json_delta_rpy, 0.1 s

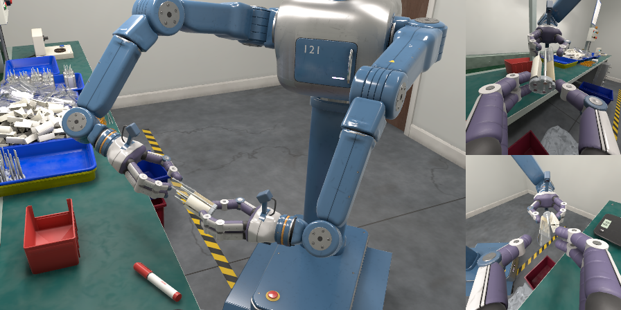R 609 -224 153, 0 91 -41, 100 1 1, 37, tips 0 -27 145, 12 27 146, -12 27 146. L 621 -118 111, 0 -100 0, -100 0 0, 35, tips 0 26 145, 12 -27 147, -12 -25 147. Camera 1336 231 668, -81 -34 -47, -39 92 0

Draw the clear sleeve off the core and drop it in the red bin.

{"right": {"position": {"x": -1.2, "y": -1.2, "z": 0.2}, "rotation": {"roll": 0.7, "pitch": -0.9, "yaw": 0.1}, "grip": 0.23}, "left": {"grip": 0.16}}
